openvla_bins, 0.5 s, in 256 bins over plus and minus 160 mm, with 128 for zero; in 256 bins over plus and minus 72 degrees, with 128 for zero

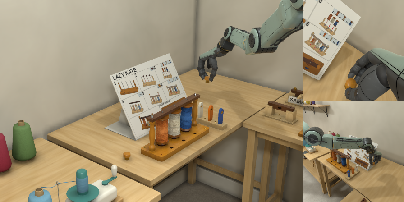R 273 -118 2435, 0 92 39, -69 -29 67, 21, tips 20 34 149, 30 75 150, 8 73 150, -14 51 67. Base. Camera 1013, 1 -92 -39

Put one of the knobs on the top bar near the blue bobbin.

128 100 116 128 128 128 14 128 128 128 128 128 128 128 128 128 128 128 128 128 128 128
